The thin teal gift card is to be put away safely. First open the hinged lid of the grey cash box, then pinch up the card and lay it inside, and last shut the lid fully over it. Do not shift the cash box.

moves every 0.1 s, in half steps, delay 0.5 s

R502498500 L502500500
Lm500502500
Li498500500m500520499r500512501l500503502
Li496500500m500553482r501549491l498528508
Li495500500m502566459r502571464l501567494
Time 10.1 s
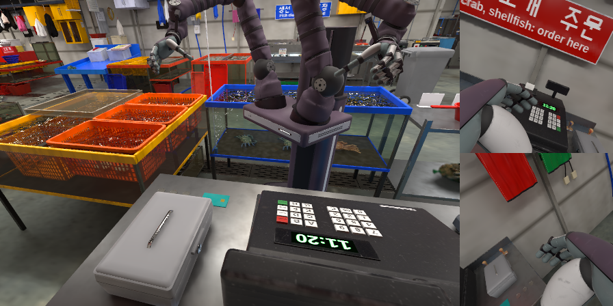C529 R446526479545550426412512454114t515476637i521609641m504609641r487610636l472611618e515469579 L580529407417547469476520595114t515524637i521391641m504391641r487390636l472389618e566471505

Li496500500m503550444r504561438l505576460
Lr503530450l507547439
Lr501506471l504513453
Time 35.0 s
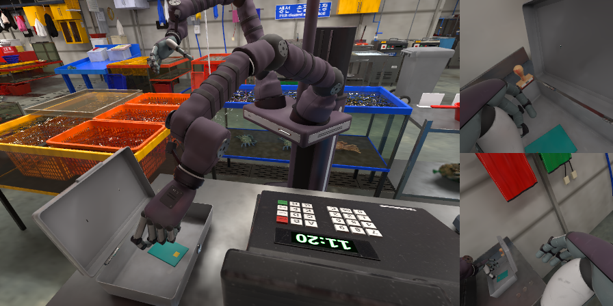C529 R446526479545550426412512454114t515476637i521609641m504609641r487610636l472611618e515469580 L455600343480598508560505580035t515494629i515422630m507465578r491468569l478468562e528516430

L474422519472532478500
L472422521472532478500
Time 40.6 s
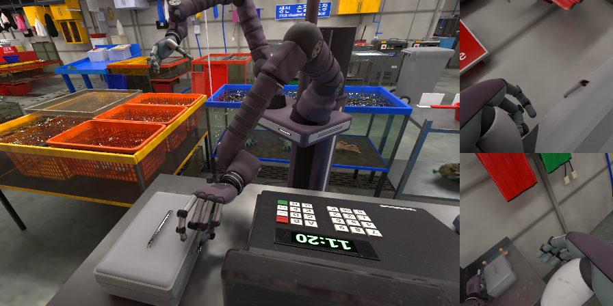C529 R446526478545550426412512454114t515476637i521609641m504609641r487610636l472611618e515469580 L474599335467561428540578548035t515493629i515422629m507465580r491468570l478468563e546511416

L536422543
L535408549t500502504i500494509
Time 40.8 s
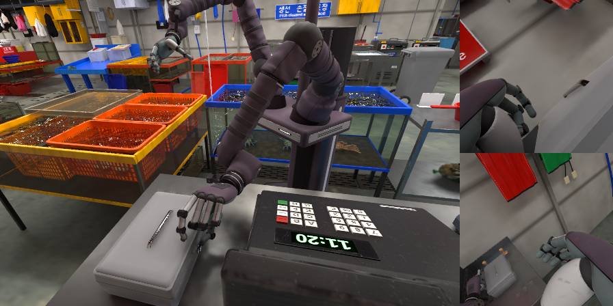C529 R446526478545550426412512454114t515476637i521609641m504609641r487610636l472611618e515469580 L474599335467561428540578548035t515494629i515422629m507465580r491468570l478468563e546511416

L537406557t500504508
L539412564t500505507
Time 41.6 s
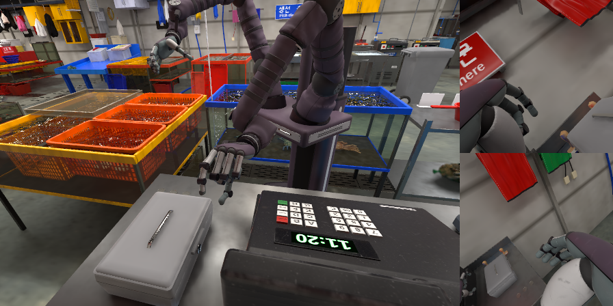C529 R446526479545550426412512454114t515476637i521609641m504609641r487610636l472611618e515469580 L486579348467561428540578548043t515498636i515416638m507465580r491468570l478468563e559490424

hold
hold
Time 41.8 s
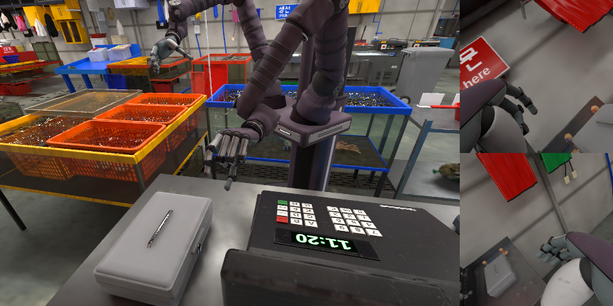C529 R446526479545550426412512454114t515476637i521609641m504609641r487610636l472611618e515469580 L490572357467561428540578548051t515503639i515410640m507465580r491468570l478468563e564484428

hold
hold
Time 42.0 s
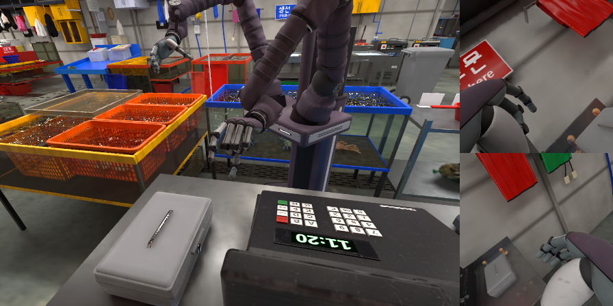C529 R446526479545550426412512454114t515476637i521609641m504609641r487610636l472611618e515469580 L492568362467561428540578548061t515511639i515404640m507465580r491468570l478468563e569480432

hold
hold
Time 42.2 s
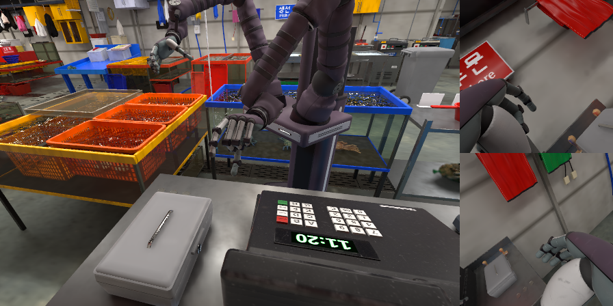C529 R446526479545550426412512454114t515476637i521609641m504609641r487610636l472611618e515469580 L493567363467561428540578548064t516513639i515403640m507465580r491468570l478468563e570478433

hold
hold
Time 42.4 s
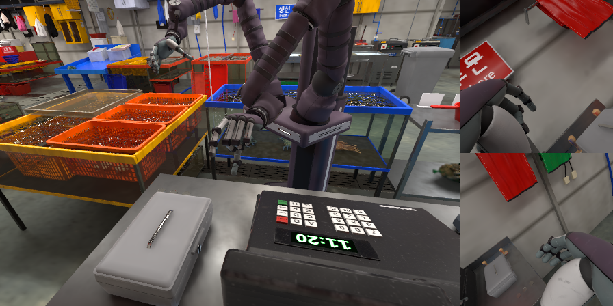C529 R446526478545550426412512454114t515476637i521609641m504609641r487610636l472611618e515469580 L493567363467561428540578548064t515513639i515403640m507465580r491468570l478468563e570478433

hold
hold
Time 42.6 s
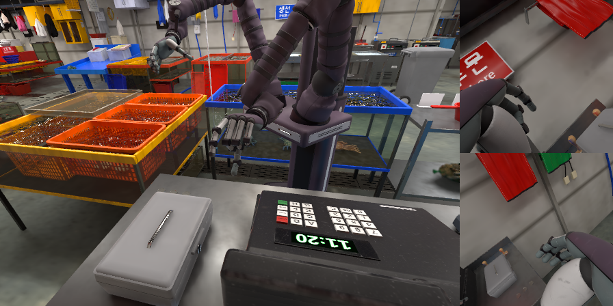C529 R446526478545550426412512454114t515476637i521609641m504609641r487610636l472611618e515469580 L493567363467561428540578548064t515513639i515403640m507465580r491468570l478468563e570478433

hold
hold
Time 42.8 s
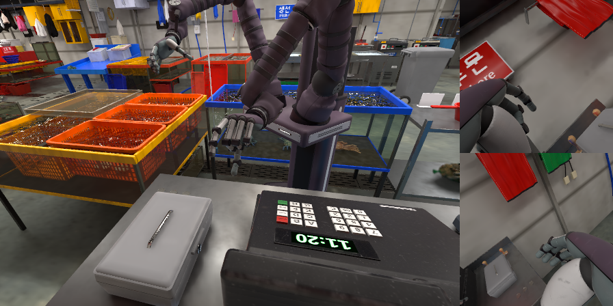C529 R446526478545550426412512454114t515476637i521609641m504609641r487610636l472611618e515469580 L493567363467561428540578548064t515513639i515403640m507465580r491468570l478468563e570478433

hold
hold
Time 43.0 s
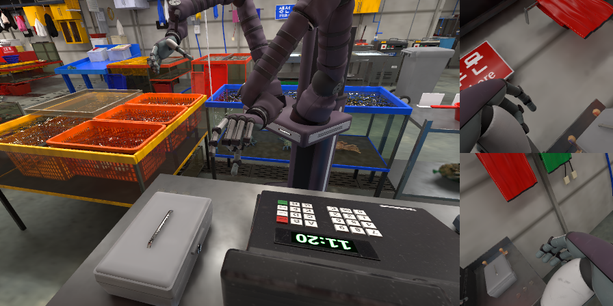C529 R446526478545550426412512454114t515476637i521609641m504609641r487610636l472611618e515469580 L493567363467561428540578548064t515513639i515403640m507465580r491468570l478468563e570478433

done
